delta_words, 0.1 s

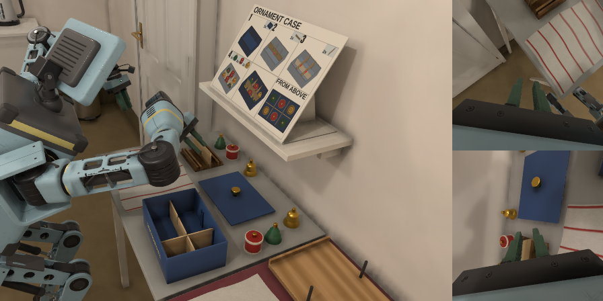R -48 671 1116, 67 74 1, -54 49 -68, 22. L -367 656 1381, 38 91 -17, -36 -3 -93, 22. Base. Camera 1587, 3 52 85, 100 -7 0

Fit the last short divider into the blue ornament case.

R left 1 down 5 away 51 tipaway 6 cw 8 tipright 3 L right 0 tipaway 0
